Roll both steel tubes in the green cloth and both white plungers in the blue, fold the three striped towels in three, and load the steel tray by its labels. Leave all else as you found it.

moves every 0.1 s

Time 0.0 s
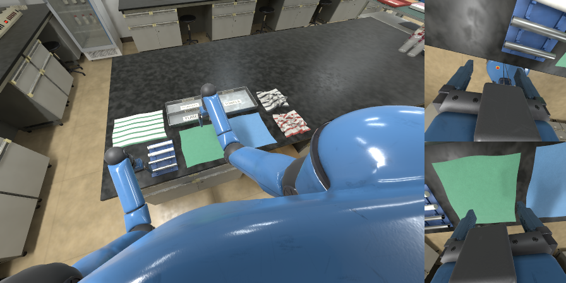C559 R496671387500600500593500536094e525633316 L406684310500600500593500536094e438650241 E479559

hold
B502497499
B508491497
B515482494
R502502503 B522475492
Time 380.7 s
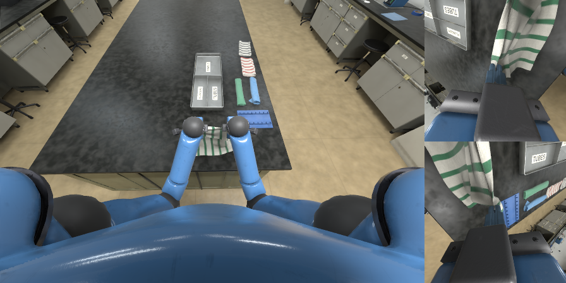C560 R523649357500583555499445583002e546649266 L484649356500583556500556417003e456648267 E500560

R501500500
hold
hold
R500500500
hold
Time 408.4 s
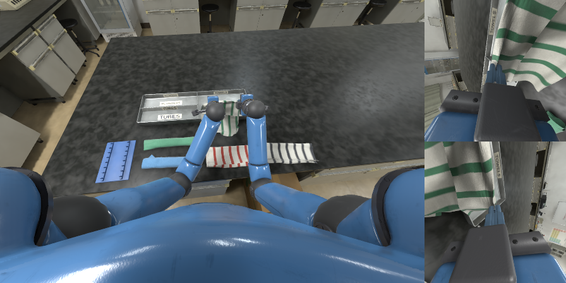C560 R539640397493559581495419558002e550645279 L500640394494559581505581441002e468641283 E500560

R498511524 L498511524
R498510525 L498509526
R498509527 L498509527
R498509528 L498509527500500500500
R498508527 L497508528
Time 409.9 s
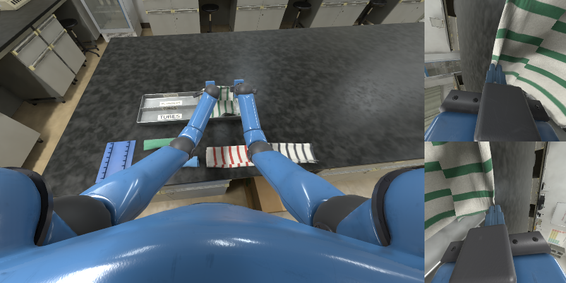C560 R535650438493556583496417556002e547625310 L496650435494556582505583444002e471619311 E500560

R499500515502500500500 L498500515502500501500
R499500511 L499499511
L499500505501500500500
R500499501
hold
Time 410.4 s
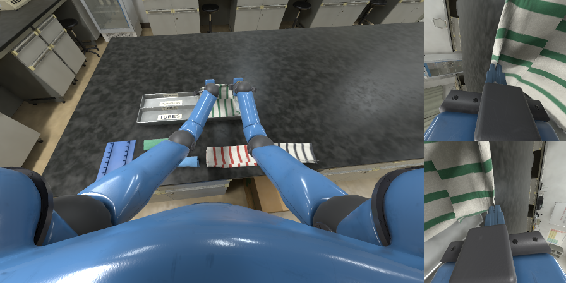C560 R535650443493555583496416555002e547620314 L496650440493555584505584446002e472614316 E500560

hold
hold
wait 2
R504497493497500499510 L500498501
R509495487492500499506 L500497502
R512495483489500499500 L499496502501500500500
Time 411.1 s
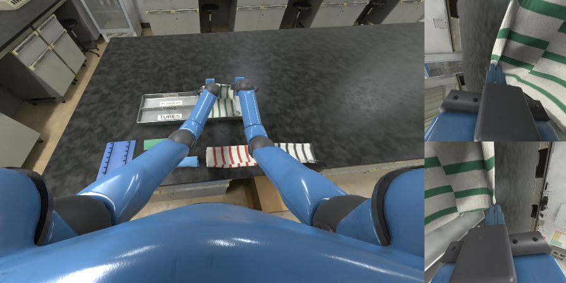C560 R537649439493561579495421561002e548621313 L497649440494554584505584446002e472613316 E500560

R514495480487500499508 L498497501
R515497478486500498500 L496498502
R510498478486500499508 L499497502501499500500
R508500480486500499500 L499497502
R507502481486500498506 L500498501501500500500
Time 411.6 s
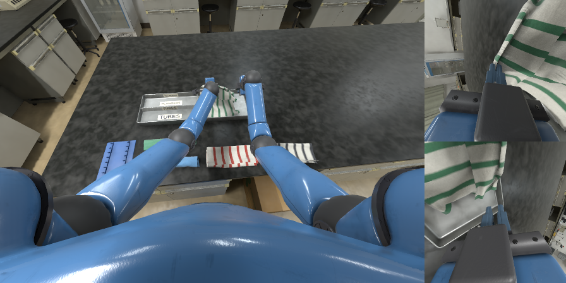C560 R543648428495579561493439579019e550621314 L496648441493553584505585447002e472612317 E500560

R506505480485500498500 L500498501
R505508479485500499505 L500498501501500500500
R505509480485500499500 L499497501
R505510480484500499506 L499498501501500500500
R505510481485500499500 L500498501
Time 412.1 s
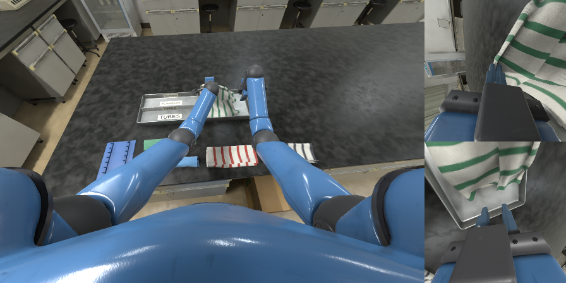C560 R546653417497593536492463593031e551617317 L495647442493552585505585448002e472612317 E500560

R505511482486500499505 L500498501501500500500
R504510484487500498500 L500498501
R504510485488500499500 L500498501501500500500
R502508488491500499500
R502506491493500499500 L500499500501500500500
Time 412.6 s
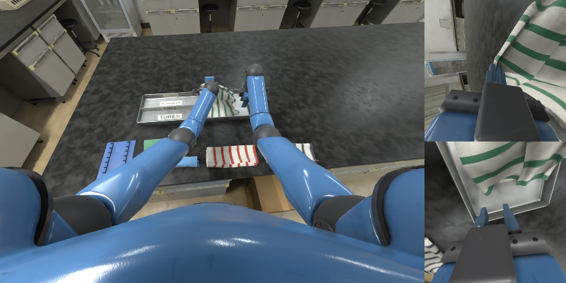C560 R548658409499599516492484598036e551613320 L495646443493551586505586450002e472612317 E500560

R500503495496500500500
R500501499499500500503
R500500500
R500499500500500500500
hold
hold
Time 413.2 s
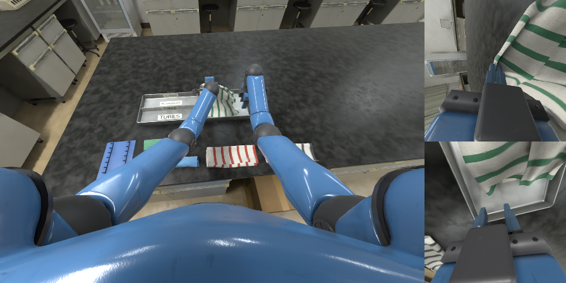C560 R548659409499599514492486599039e551612321 L495647442493550586505586450002e472612317 E500560

hold
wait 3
R498502499498497500493
R497505498497494499500
R497507498496492499500
R497509498495491499500
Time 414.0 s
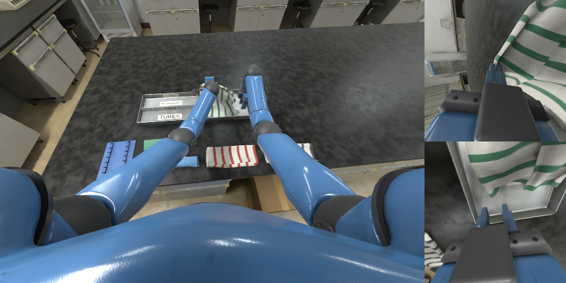C560 R547661408499600509482491598032e551609323 L495647443493550586505586450002e472612317 E500560

R496509499496491499493
R496509498496492499500
R496509498496492499493
R496510498496493499500
R496509499498495499493
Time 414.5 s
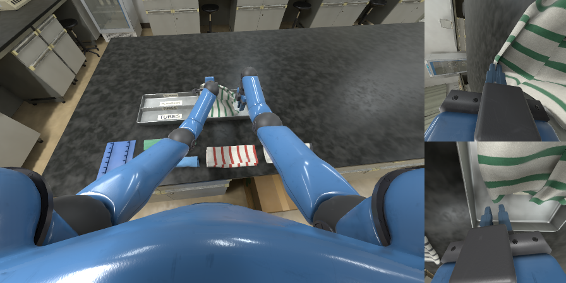C560 R545667407500600501468499595011e549602327 L495647442493550586505586450002e472612317 E500560

R497508499499497500500
R497509499499499500497
R497509499
R497508499500500500497
R498508499
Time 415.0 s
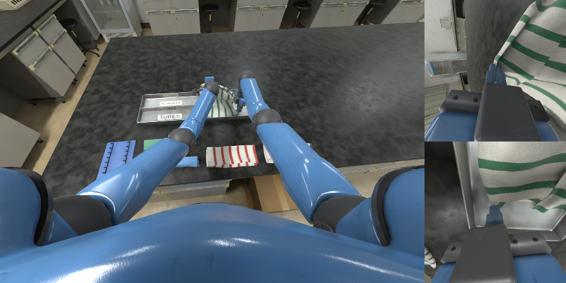C560 R543672407500600500466500594000e548599328 L495647442493550586505586450002e472612317 E500560

R498507499
R498505499
R499502500
hold
hold
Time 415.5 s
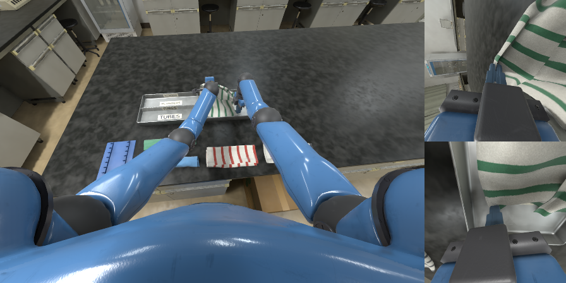C560 R543674407500600500466500594000e548598329 L495647442493550586505586450002e472612317 E500560

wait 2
R500501499
R500502499
hold
R500501500
hold
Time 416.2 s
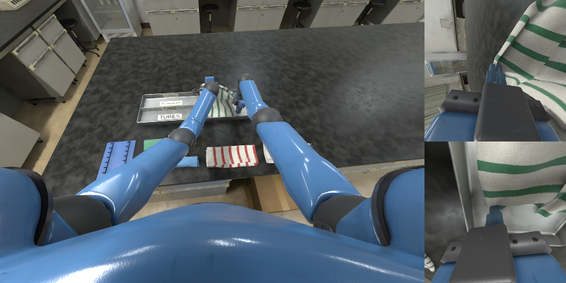C560 R543674407500600500466500594000e548598329 L495646443493550586505586450002e472612317 E500560

hold
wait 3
R501500500
R502500500500502500500
R503500500500503500500
R504501500500504500500
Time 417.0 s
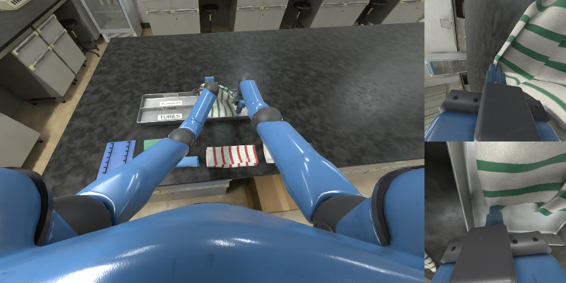C560 R543674407500600500469500595000e549598329 L495647443493550586505586450002e472612317 E500560

R505501500500505500500 L500499500
R506500500500505500500
R506501500500505500500
R506501500500506500500
R506501499500506499500
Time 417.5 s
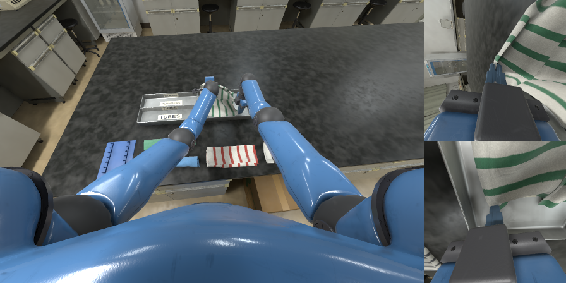C560 R546674407499600500478500598000e550598329 L495646443493550586505586450002e472612317 E500560

R506501499500506499500
R507502499500506500500
R507502500500506500500
R507502500500505499500
R507502499500505499500
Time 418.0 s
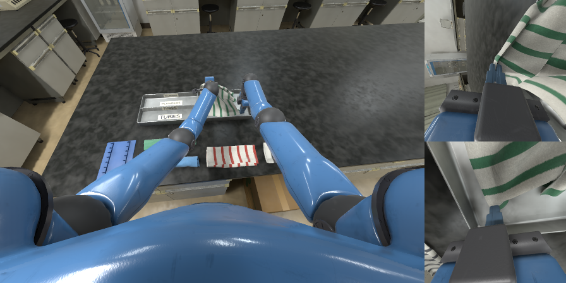C560 R549674407500600500489500599000e552598329 L495646443493550586505586450002e472612317 E500560

R506502499500505500500
R505502499500504500500
R505502499500503499500
R504502499500503499500
R503502500
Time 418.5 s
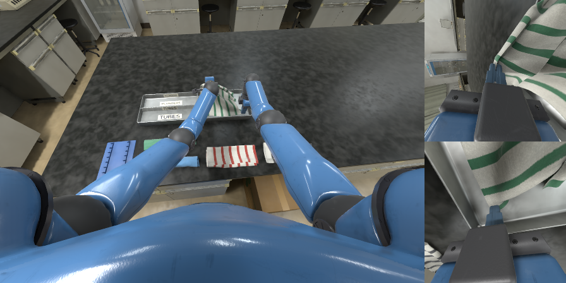C560 R551674407500600500496500600000e553600328 L495646443493550586505586450002e472612317 E500560

R502502500499501500500
hold
hold
hold
R501499500500500499500
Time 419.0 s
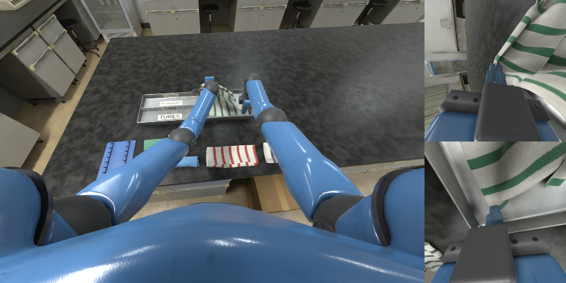C560 R551674407499600500497500600000e553598329 L495646443493550586505586450002e472612317 E500560

R502497500500500499506
R501495500
R500493501501500499508
R499492501
R499493501500499500506
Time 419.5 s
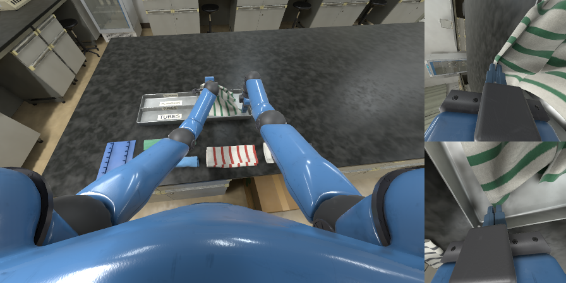C560 R551671407501600500497500600012e552600328 L495646443493550586505586450002e472612317 E500560

R499494501
R499495502500498500510
R498494502500497500500
R497494502500496500510
R496495501500496500500
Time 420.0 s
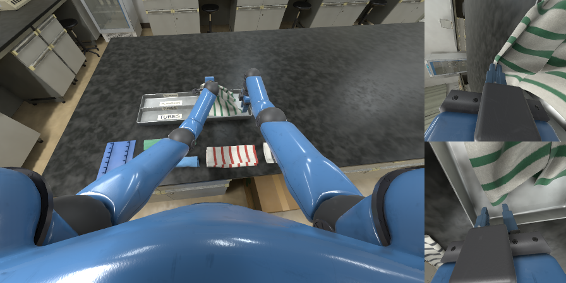C560 R550669408501600500492500600032e552598329 L495646443493550586505586450002e472612317 E500560

R497496501500496500506
R498497501500496500500
R498498501500497500500
hold
hold
R500499500
